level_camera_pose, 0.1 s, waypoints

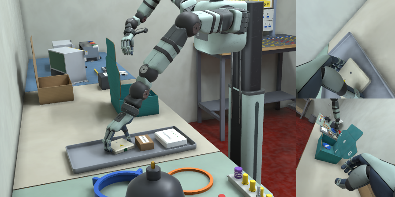R -115 335 1954, 8 95 -31, -36 -26 -90, 26, tips 12 20 105, 18 59 106, 4 58 106, -11 59 102. L -135 519 1164, 0 100 0, 82 0 58, 78, tips 13 9 103, 18 -83 106, 3 -81 105, -11 -80 102. Base. Camera 537, -2 29 96, 100 5 0
R471584738508595469464474410026t500500500i500500500m500500500r500500500 L466630541500600500582500558078t500500500i500500500m500500500r500500500 B500500500

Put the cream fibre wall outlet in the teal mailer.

R471584738508595469464474410025t501501500i500499500m499500500 L466627541500600499582500557063t499485504i500507501m500509500r501504501 B501500500
